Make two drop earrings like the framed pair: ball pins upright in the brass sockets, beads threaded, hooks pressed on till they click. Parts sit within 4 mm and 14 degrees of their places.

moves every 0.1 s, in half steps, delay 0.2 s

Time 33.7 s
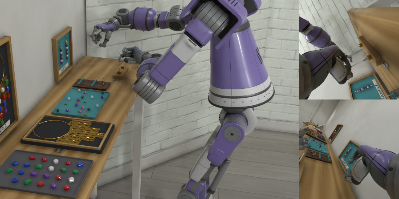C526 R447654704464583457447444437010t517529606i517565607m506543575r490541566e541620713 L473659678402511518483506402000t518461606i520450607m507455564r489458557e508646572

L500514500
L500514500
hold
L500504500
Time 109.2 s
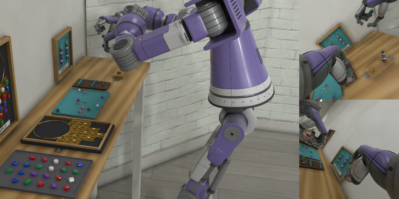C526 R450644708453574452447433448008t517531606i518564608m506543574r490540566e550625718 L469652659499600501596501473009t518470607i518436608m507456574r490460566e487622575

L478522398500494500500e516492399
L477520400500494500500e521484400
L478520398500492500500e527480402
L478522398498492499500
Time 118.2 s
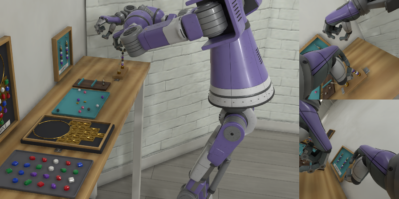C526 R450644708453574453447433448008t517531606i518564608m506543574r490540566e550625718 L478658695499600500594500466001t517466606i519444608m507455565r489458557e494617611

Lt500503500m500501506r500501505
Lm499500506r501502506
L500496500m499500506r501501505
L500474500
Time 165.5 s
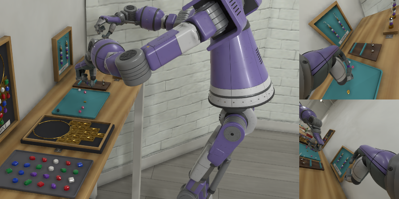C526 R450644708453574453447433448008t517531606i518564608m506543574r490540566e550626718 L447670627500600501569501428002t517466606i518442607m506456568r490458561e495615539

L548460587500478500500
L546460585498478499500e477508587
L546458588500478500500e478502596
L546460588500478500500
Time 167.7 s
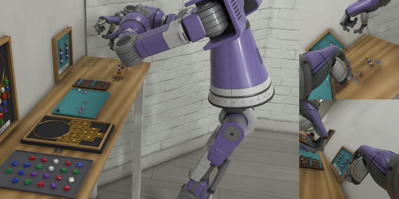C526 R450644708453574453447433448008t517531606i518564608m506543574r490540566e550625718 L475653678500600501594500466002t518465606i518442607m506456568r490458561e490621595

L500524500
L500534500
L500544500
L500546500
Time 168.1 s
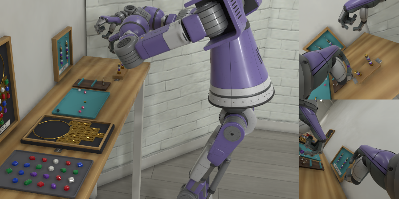C526 R450644708453574453447433448008t517531606i518564608m506543574r490540566e550625718 L474657678500600500594500466002t518465606i518442607m506456568r490458561e490623594

L500532500
hold
hold
hold
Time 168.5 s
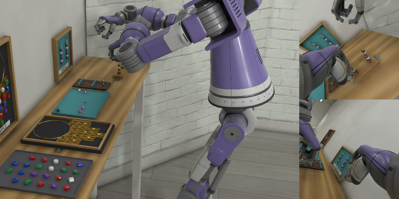C526 R450644708453574453447433448008t517531606i518564608m506543574r490540566e550625718 L474665678500600500594500466002t518465606i518442607m506456568r490458561e492626593

Lt500499500
Lt500499500i500501500
Lt500501500i500499500
Lt500502500i500498500
Lt500503500i500497500
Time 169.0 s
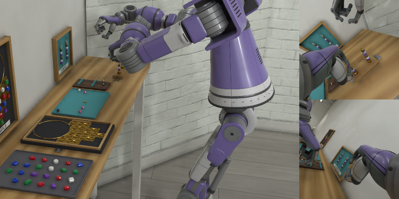C526 R450644708453574453447433448008t517531606i518564608m506543574r490540566e550625718 L475665678500600501594500466002t518466606i518442608m506456568r490458561e492626593

Lt500503500i499497500
Li499497500m500500502r500501502
Lr500501503
L500486500i500498500m500500502r500501504
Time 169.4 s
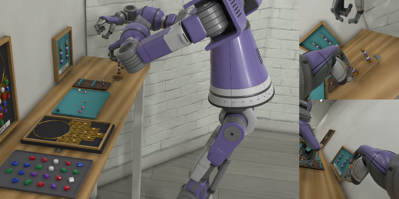C526 R450644708453574453447433448008t517531606i518564608m506543574r490540566e550625718 L474665678500600501594500466007t518469606i518439608m506456568r490458561e492626593

L500460500m500500502e488478505
L494436495500498500500m500500502r500500502
L484424484500496500500m500500502
L468444463498490499500m500500502
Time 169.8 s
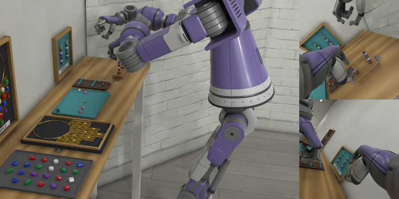C526 R450644708453574453447433448008t517531606i518564608m506543574r490540566e550625718 L474660678500600501594501466008t518469606i518436608m506456571r490460565e490623594

L447480438500484500500m500500502
L435518422500482500500
L430536416500482500500e495506428
L428542414500480500500e499504429
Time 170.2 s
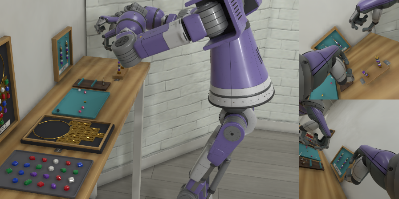C526 R450644708453574452447433448008t517531606i518564608m506543574r490540566e550625718 L466652668500600501597501474008t518469606i518436608m506456573r490460565e488621585

L430540418500480500500e501504436
L433540421500482500500e506506443
L432542420499482502500e506504445
L435540425499482502500
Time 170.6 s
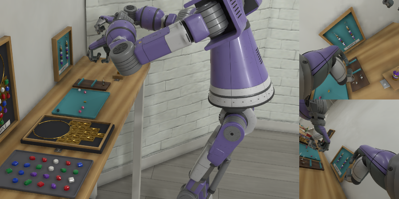C526 R450644708453574453447433448008t517531606i518564608m506543574r490540566e550625718 L451660651500600501599500488008t518469606i518436608m506456574r490460565e488622571

L445540438500486500500
L459538455500490500500
L470538470
L482528485
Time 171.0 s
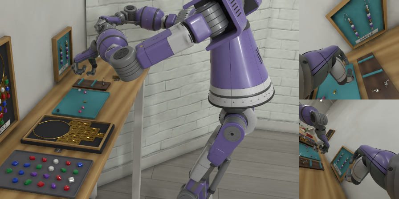C526 R450644708453574453447433448008t517531606i518564608m506543574r490540566e550625718 L440667637500600500600500498008t518469606i518436608m506456574r490460565e489623565

L492514494
L498504499
hold
hold
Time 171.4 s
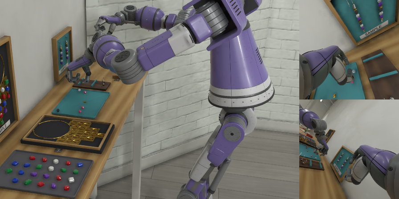C526 R450644708453574453447433448008t517531606i518564608m506543574r490540566e550625718 L435673633500600500600500500008t518469606i518436608m506456574r490459566e490624563

hold
L500518500500500503500
L501536498501500506500
L503544497
L501536498
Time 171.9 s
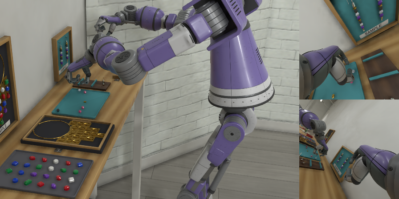C526 R450644708453574453447433448008t517531606i518564608m506543574r490540566e550625718 L435676633498600500600502500008t518469606i518436608m506456574r490459566e490624563

L498526499
L500516500
L500508500
hold
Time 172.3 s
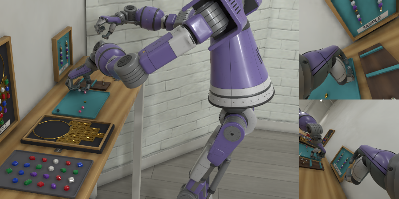C526 R450644708453574453447433448008t517531606i518564608m506543574r490540566e550625718 L435682633497600500600503500008t518469606i518436608m506456574r490459566e492628563

hold
hold
hold
hold
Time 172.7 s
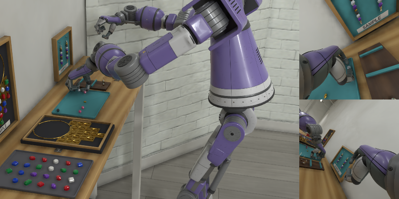C526 R450644708453574453447433448008t517531606i518564608m506543574r490540566e550625718 L435683633497600500600503501008t518469606i518436607m506456574r490459565e493628563

hold
hold
Lt500496500i500504500
Lt499495500
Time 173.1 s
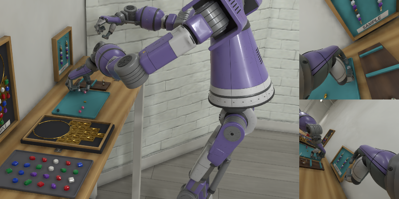C526 R450644708453574453447433448008t517531606i518564608m506543574r490540566e550625718 L435683633497600500600503501008t518469606i518436607m506456574r490460566e493628563

Lt500496500i501505500
Lt500498500i501505500
Lt500499500i501505500
Lt500499500i500505500
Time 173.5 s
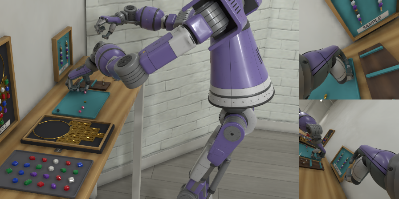C526 R450644708453574453447433448008t517531606i518564608m506543574r490540566e550625718 L435683633496600500600504501003t517465606i518438608m506456574r490459566e493628563

Lt500501500i500501500
Lt500500499i500501499m500500499r500500499
L502498501m500500497r500500498
L503480503t500498499i500502499r500500497e493488496
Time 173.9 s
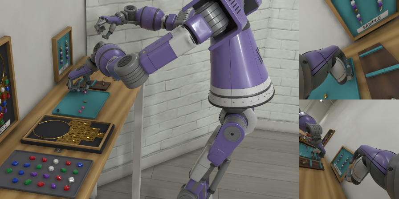C526 R450644708453574453447433448008t517531606i518564608m506543574r490540566e550625718 L435683633497600500600503501002t517465606i518442608m506456574r490460565e493628563

L509462510500502500500m500500497r500500497e488482498
L522454526500506500500m500500497
L540452546498512499500r500499498
L554450563498516499500
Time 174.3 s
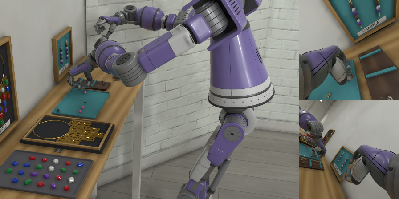C526 R450644708453574453447433448008t517531606i518564608m506543574r490540566e550625718 L437678634497600500600503499001t517465606i518442607m506456570r490459562e491626563

L564446574500516497500
L565446575500516497500
L565446575500518497500e489486551
L567444576500518500500e488482558
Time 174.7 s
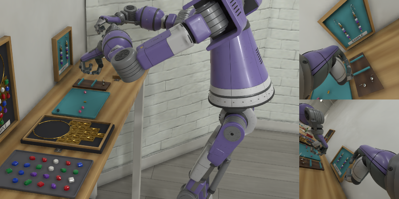C526 R450644708453574453447433448008t517531606i518564608m506543574r490540566e550625718 L448667648498600500599502489001t517465606i518442607m506456569r490458561e490625569

L567444576498518499500e492482563
L567446576500516497500e495484569
L562454572500516497500
L560472568500516497500
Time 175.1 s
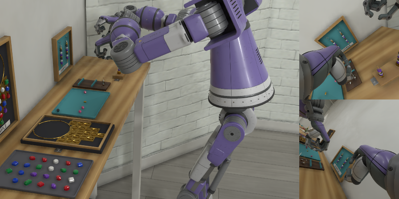C526 R450644708453574453447433448008t517531606i518564608m506543574r490540566e550625718 L462655664498600500597502476001t517465606i518442607m506456568r490458561e488622581

L551492558500512500500
L530514536500506500500
L513522516
L502516504
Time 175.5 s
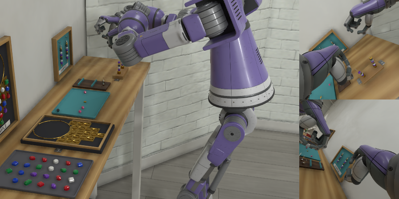C526 R450644708453574453447433448008t517531606i518564608m506543574r490540566e550625718 L474650677499600500594501466001t517465606i518442607m506456568r490458561e489620594

L500506500
hold
hold
hold
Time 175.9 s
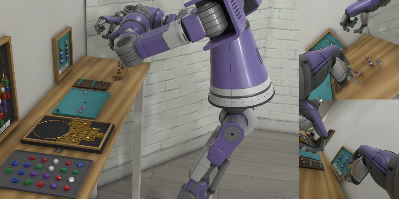C526 R450644708453574453447433448008t517531606i518564608m506543574r490540566e550625718 L475653678500600500594500466001t517465606i518442607m506456568r490458561e490622596

L498504499
L497508497
L498512496
L500514497
L500518500
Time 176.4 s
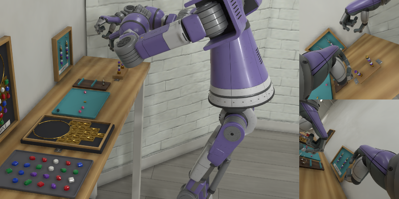C526 R450644708453574453447433448008t517531606i518564608m506543574r490540566e550625718 L474654677500600500594500466001t517465606i518442607m506456568r490458561e490622595

L499524502
L502534501
L500538500e505510494
L500526500
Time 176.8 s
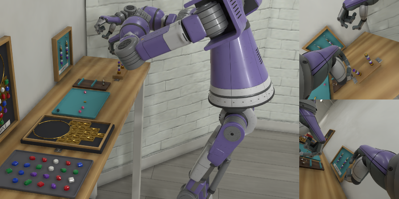C526 R450644708453574453447433448008t517531606i518564608m506543574r490540566e550625718 L474658677500600500594500466001t517465606i518442607m506456568r490458561e491624595

hold
hold
hold
hold
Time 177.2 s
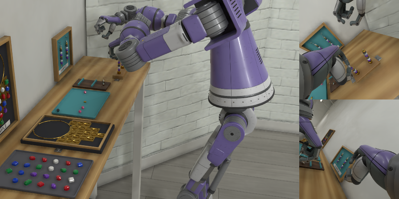C526 R450644708453574453447433448008t517531606i518564608m506543574r490540566e550625718 L474663677499600500594500466001t517465606i518442607m506456568r490458561e492625594

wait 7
Lt501498499i500501500
hold
hold
Lt500499500
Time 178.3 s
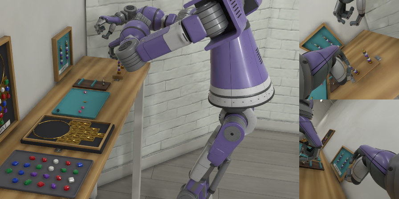C526 R450644708453574453447433448008t517531606i518564608m506543574r490540566e550625718 L474663677500600500594500466001t517465606i518442608m506456568r490458561e492625594

Lt499500500i500500499
Lt500501500i500499500
Lt500502500i500498499
Lt500503501i500497500
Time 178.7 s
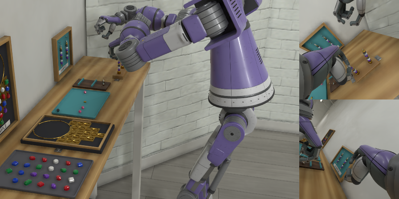C526 R450644708453574453447433448008t517531606i518564608m506543574r490540566e550625718 L474663677500600500594500466001t518465606i518442608m506456568r490458561e492625594

Lt500504501i500496500m500500501r500500501
Lt500503500i499497500m500500502r500501503
Lm500500504r500501504
L500486500m500500504
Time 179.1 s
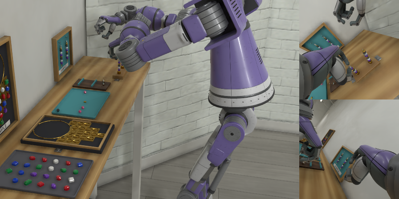C526 R450644708453574453447433448008t517531606i518564608m506543574r490540566e550625718 L474663677500600500594500466006t517468607i518439608m506456569r490458561e492625594

L500458500m500500502r500500502
L497440495500498500500m500500502
L490440484500490500500r500500501
L483458467500482500500
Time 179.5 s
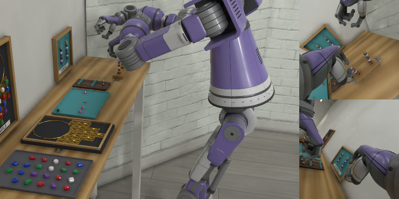C526 R450644708453574453447433448008t517531606i518564608m506543574r490540566e550625718 L474657677499600500594501466008t518470606i518437607m506456573r490459565e490623594

L473480451500474500500
L463502435500472500500e491500458
L453514416500472500500e492502438
L444520404500472500500e495506425
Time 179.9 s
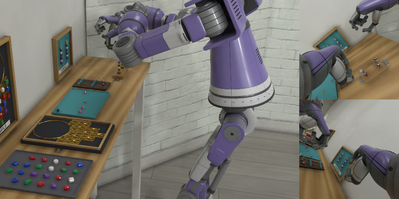C526 R450644708453574452447433448008t517531606i518564608m506543574r490540566e550625718 L470650670499600501598501480008t518470606i518437607m506457574r490459566e488621590

L443522400500472500500e500508425
L444524401498472499500e503506424
L444522401500472500500e505502429
L444522401500472500500e508500431
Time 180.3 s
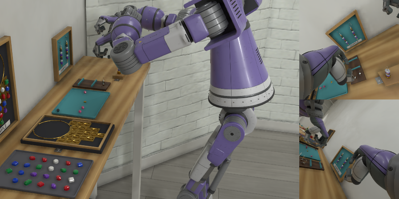C526 R450644708453574452447433448008t517531606i518564608m506543574r490540566e550625718 L460654652499600501600501498008t518470606i518437607m506457574r490459566e488622577

L444522399499472502500e511498434
L443522400497472500500e511494439
L444522404500472500500e512494445
L446524403500472500500e512494448
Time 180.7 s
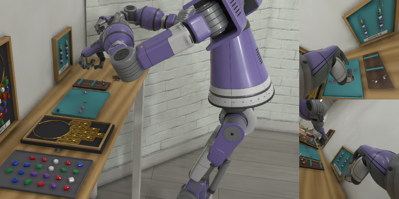C526 R450643708453574453447433448008t517531606i518564608m506543574r490540566e550625718 L447659629499600500598501521008t518470606i518437607m506457574r490459566e490622559

L444522399500472500500
L446522403500472500500
L444522401499470502500
L449522411499474502500
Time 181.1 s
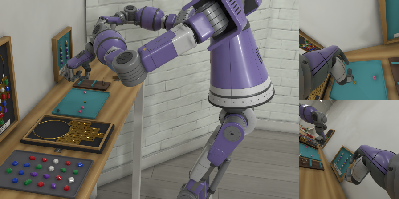C526 R450644708453574452447433448008t517531606i518564608m506543574r490540566e550625718 L436663610500600500592500538008t518470606i518437607m506457574r490459566e492621551

L456526422500478500500
L467530439500486500500e504496485
L479534456e505498488
L489528475499498502500
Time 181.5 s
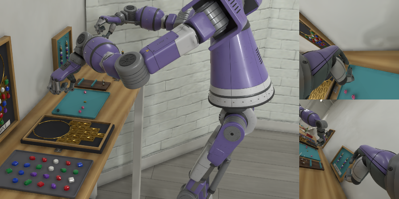C526 R450644708453574453447433448008t517531606i518564608m506543574r490540566e550625718 L425669590500600500583500556008t518470606i518437607m506457574r490459566e494620545

L496514492
hold
L500500500
hold
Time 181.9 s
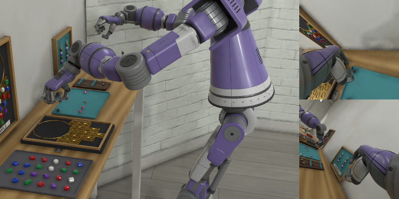C526 R450644708453574453447433448008t517531606i518564608m506543574r490540566e550625718 L423673585500600500582500558008t518470606i518437607m506457574r490459566e495620544

L500500500
hold
hold
L502516501494500511500
L503532500489500517500
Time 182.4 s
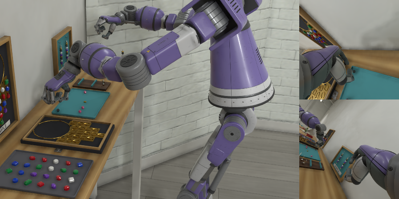C526 R450644708453574453447433448008t517531606i518564608m506543574r490540566e550625718 L423673585499600500582501558008t518470606i518437607m506457574r490459566e495620544

L504538501490500512500
L502532501
L500522500
L498516499
